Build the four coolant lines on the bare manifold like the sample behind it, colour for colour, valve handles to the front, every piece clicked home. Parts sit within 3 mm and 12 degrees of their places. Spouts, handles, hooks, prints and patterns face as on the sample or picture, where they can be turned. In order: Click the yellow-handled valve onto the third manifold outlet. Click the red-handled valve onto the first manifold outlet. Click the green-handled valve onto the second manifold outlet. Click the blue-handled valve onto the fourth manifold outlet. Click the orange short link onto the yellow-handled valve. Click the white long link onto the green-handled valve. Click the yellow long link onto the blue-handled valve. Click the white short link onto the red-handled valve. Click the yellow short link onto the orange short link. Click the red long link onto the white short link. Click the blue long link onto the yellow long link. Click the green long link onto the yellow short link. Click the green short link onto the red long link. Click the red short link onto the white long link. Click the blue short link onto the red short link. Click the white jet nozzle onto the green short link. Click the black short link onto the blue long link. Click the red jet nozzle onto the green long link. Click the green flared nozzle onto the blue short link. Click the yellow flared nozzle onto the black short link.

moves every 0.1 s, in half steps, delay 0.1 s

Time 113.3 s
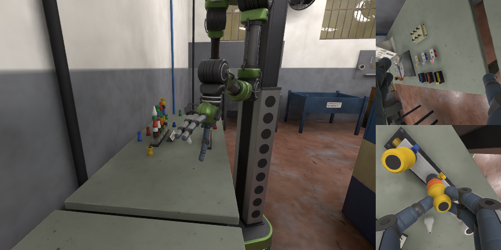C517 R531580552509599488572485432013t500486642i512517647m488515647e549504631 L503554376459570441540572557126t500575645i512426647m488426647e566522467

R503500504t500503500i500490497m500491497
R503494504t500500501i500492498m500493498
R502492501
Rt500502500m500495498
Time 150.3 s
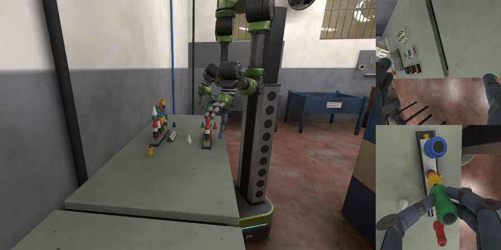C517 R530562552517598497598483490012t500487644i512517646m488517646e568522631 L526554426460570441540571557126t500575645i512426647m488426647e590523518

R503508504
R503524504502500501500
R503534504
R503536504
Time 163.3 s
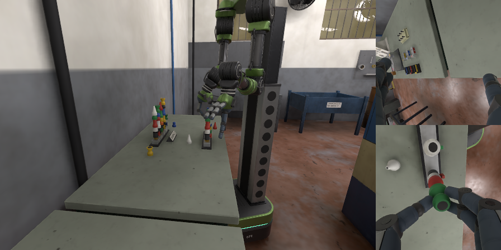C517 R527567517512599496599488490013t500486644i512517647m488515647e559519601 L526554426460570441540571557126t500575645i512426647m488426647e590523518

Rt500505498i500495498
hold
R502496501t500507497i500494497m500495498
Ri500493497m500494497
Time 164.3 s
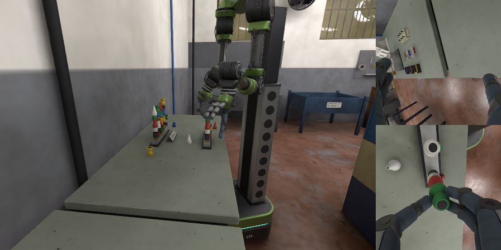C517 R527566517512599497599488490018t500483644i512519647m488517647e559519601 L526553426460570441540571557126t500575645i512426647m488426647e590523518

R501490503t500490501i500510500m500511500
R501474503t500491501i500507500
R500460509
R494450521
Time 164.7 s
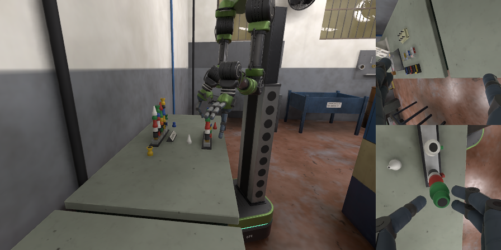C517 R527564517512599497599488490037t500473645i512528647m488527647e559519600 L526554426460570441540571557126t500575645i512426647m488426647e590523518

R480456548500502500500
R461470581
R443488610500504500500
R433504630500504500500
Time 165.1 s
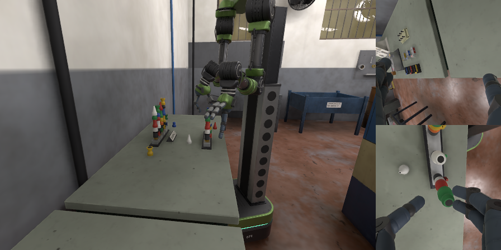C517 R522558525512599496599488489039t500472645i512528647m488528647e559520604 L526554426459570441540571557126t500575645i512426647m488426647e590523518

R430512637502504501500
R428516641502504501500
R426518640502504501500
R424518639
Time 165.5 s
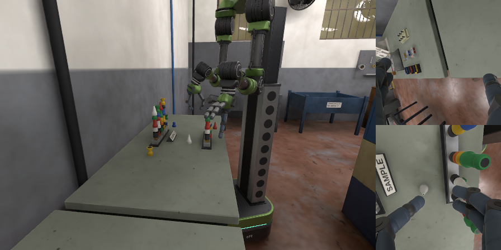C517 R510560547512599496598488487039t500471645i512528647m488528647e562522618 L526553426459570441540571557126t500575645i512426647m488426647e590523518

R419518636
R415518634500502500500
R410518631
R406518627502500501500
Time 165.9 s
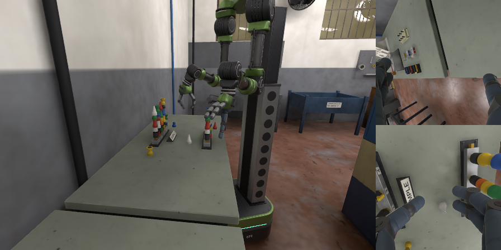C517 R496563569513599496598487485039t500471645i512528647m488528647e567523627 L526553426459570441540572557126t500575645i512426647m488426647e590523518

R398520621502496501500
R391522612502494501500
R381526601502492501500
R372530587502492501500
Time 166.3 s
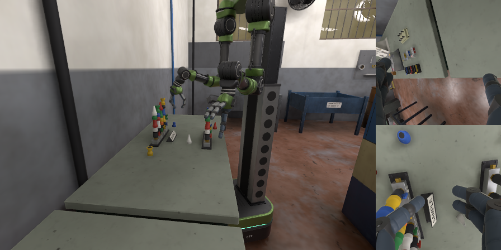C517 R479566589513599497598486487039t500471645i512528647m488528647e567523626 L526553426459570441540572557126t500575645i512426647m488426647e590523518

R363538569502488501500
R359546551502486501500
R361560530502484501500
R367576510502484501500
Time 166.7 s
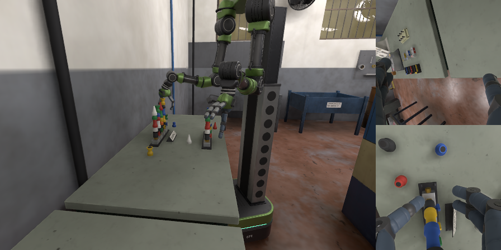C517 R457573600514599498599486494039t500471645i512528647m488528647e553522622 L526553426459570441540572557126t500575645i512426647m488426647e590523518

R386592495502484501500
R412602491501488503500
R445598490499490502500
R471580492
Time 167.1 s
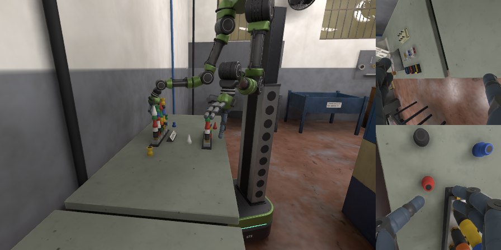C517 R439588600515599500599485501039t500471645i512528647m488528647e533517618 L526554426460570441540571557126t500575645i512426647m488426647e590523518

R489552495
R497526496
R501510498501500503500
hold
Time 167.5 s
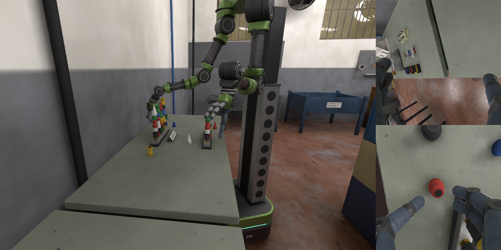C517 R436597599514599500599486503039t500471645i512528647m488528647e527514617 L526553426460570441540572557126t500575645i512426647m488426647e590523518

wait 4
R503498499
hold
hold
hold
R504518502t500504500i500495500m500495500
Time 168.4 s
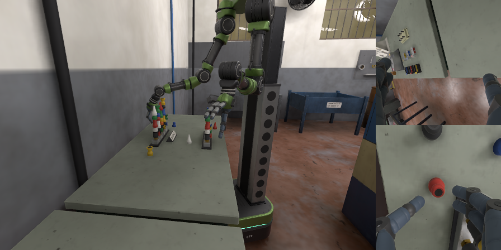C517 R436597599514599500599486503039t500471645i512528647m488528647e527514617 L526553426460570441540572557126t500575645i512426647m488426647e590523518

R503538504t500505500i500494500
R503550504t500505500i500494500m500494500
R503546504t500505500i500494500m500494500
R503530504t500505500i500494500m500494500
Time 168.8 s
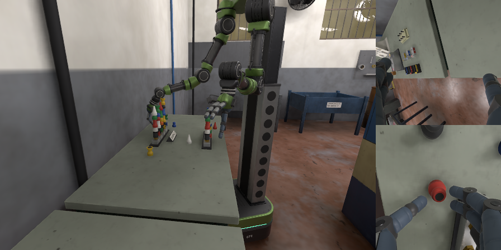C517 R436602599514599500599486503030t500476645i512523647m488523647e525513617 L526553426460570441540572557126t500575645i512426647m488426647e590523518

R502514501t500505500i500494500m500494500
R502504501t500505500i500494500m500494500
Rt500505500i500494500m500494500
Rt500505500i500494500m500494500
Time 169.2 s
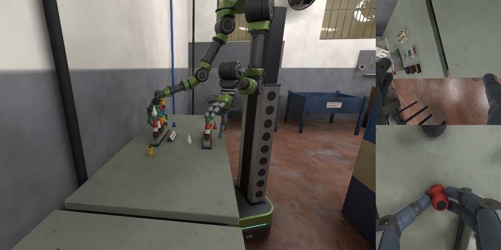C517 R436606599514599500599486503018t500481645i512517647m488517647e523512616 L526553426460570441540572557126t500575645i512426647m488426647e590523518

Rt500504498i500496498m500496498
Rt500513494i500489495m500489495
Rt500522489i500483492m500483492
Rt500525488i500481492m500482492
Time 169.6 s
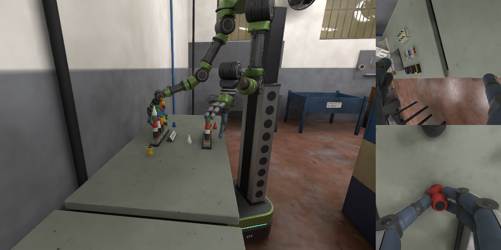C517 R437606599514599500599486503013t500483645i512514647m488514646e523512616 L526553426460570441540572557126t500575645i512426647m488426647e590523518

Ri500481492m500481492
Rt500523489
Rt500522489m500481491
Ri500481491
hold
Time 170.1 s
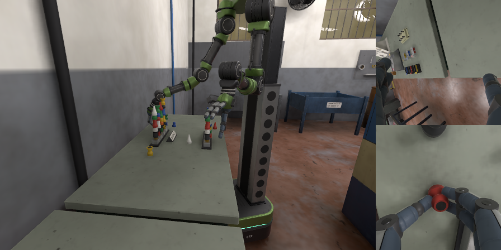C517 R437606599514599500599486503011t500485644i512513646m488514646e523512616 L526553426460570441540572557126t500575645i512426647m488426647e590523518

R502490501
R502474501
R506446501
R513414502500502500500
R527386505
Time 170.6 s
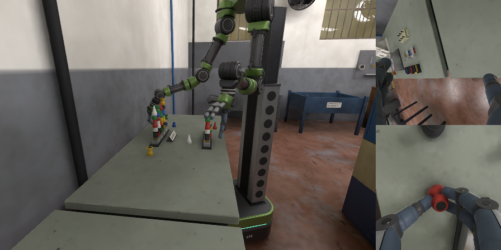C517 R437603599514599500599486503011t500485644i512513646m488514646e525513617 L526554426460570441540571557126t500575645i512426647m488426647e590523518

R551370506499506497500
R578372506499508497500
R602382503499510497500
R621400497500510500500
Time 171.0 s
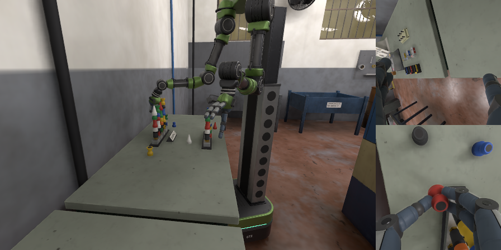C517 R445581600514599500599486500011t500485644i512513646m488514646e541519620 L526553426460570441540572557126t500575645i512426647m488426647e590523518

R633416485500510500500
R640434468501510498500
R641448449499510497500
R635460430499510497500
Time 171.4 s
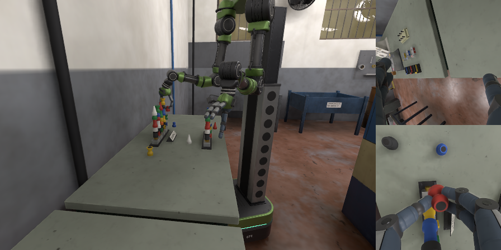C517 R463568598513599499599487495011t500485644i512513646m488514646e556522622 L526553426460570441540572557126t500575645i512426647m488426647e590523518

R626468412
R616476397501506498500
R609480385
R603484378499504497500
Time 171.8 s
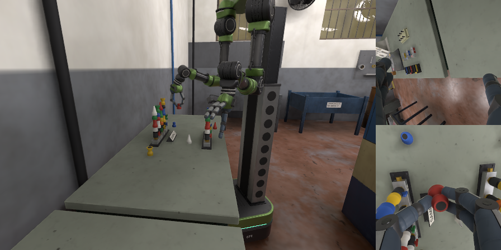C517 R484562585513599498599487491011t500485644i512513646m488514646e567523626 L526553426460570441540572557126t500575645i512426647m488426647e590523518

R599488373
R597490372
R599492373
R602496375
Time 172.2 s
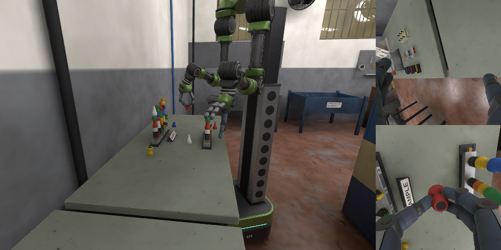C517 R500560565514599498598486489011t500485644i512513646m488514646e566523626 L526554426460570441540571557126t500575645i512426647m488426647e590523518

R607502379
R608512391
R605524405498498499500
R586534429
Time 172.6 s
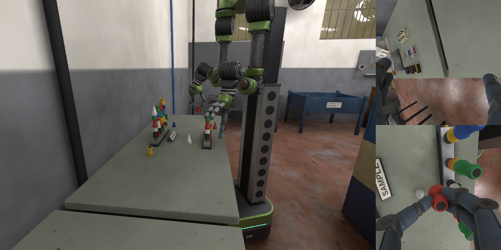C517 R517560545514599498598486489011t500485644i512513646m488514646e563522620 L526554426460570441540571557126t500575645i512426647m488426647e590523518

R559540456
R532534478
R513522493
hold
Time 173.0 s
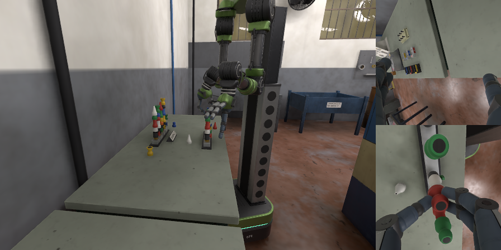C517 R529566535514599498598486490011t500485644i512513646m488514646e563522616 L526554426460570441540571557126t500575645i512426647m488426647e590523518

hold
hold
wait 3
R503500504
hold
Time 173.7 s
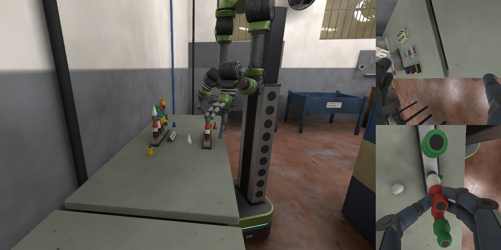C517 R529567535514599498598485490011t500485644i512513646m488514646e563522616 L526554426460570441540571557126t500575645i512426647m488426647e590523518

hold
R503506504502500501500
R503516504
R503524504
R503530504502500501500
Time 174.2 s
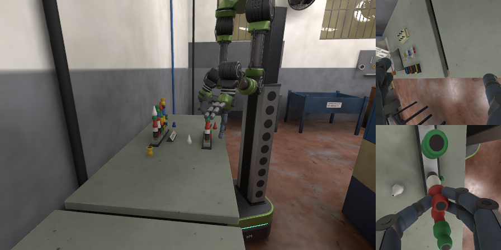C517 R529569535514599498598486490011t500485644i512513646m488514646e563522616 L526554426460570441540571557126t500575645i512426647m488426647e590523518

R503534504
R501534503
R500532504
R502536505
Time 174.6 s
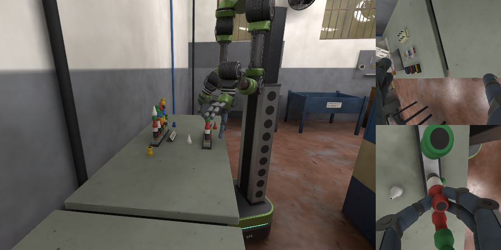C517 R529573535514599499599486490011t500486644i512514646m488514646e563522616 L526553426459570441540572557126t500575645i512426647m488426647e590522518

R502536505
R502532505
R502522505
R502512505
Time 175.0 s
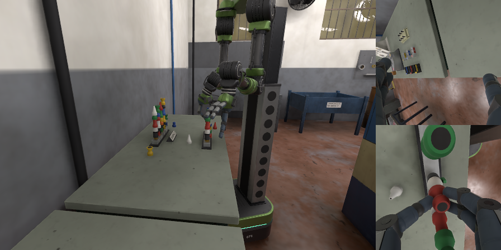C517 R529573535514599498598486490012t500486643i512515646m488515646e563522616 L527553427459570441540572557126t500575645i512426647m488426647e590522518

R502504505
R502496505
hold
hold
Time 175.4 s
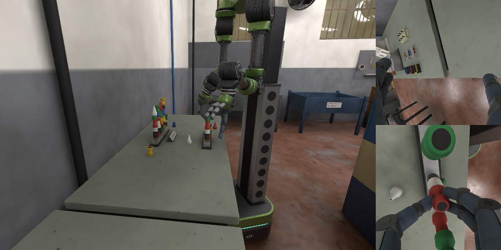C517 R529573535514599499598486490011t500486644i512514646m488515646e563522616 L526554426460570441540571557126t500575645i512426647m488426647e590523518

hold
R501496503
hold
Rt500511495i500490496m500490496
Rt500501500i500499500m500500501
R502498501t500498500i500502500m500502500
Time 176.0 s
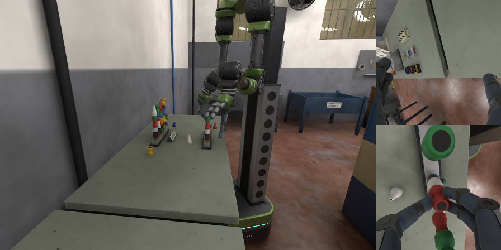C517 R529573535514599499598486490012t500485644i512514646m488515646e563522616 L526554426460570441540571557126t500575645i512426647m488426647e590523518

R502498501t500497500i500503500m500503500
Rt500497499i500504499m500504499
Rt500491501i500510500m500509500
R501490503t500489501i500512500m500510500
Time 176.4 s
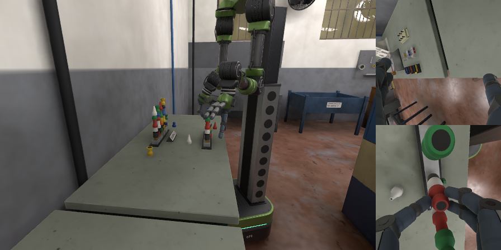C517 R529573535514599499598486490019t500482644i512518646m488518646e563522616 L526553426460570441540571557126t500575645i512426647m488426647e590523518

R501474503i500509500
R495456506t500495501i500504500
R481444511
R454448524
